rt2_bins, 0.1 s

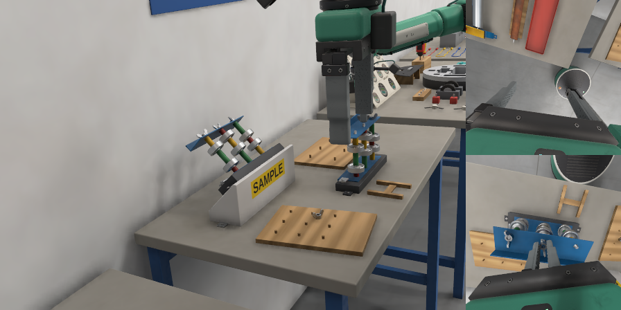R 575 -348 191, 0 0 -100, -22 97 0, 15. L 392 579 453, 0 0 -100, 0 -100 0, 110. Base. Camera 264 1134 611, 43 -84 -32, -90 -43 -10

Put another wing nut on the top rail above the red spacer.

0 128 128 126 128 128 128 255 128 128 128 128 128 128 0 128 128 128
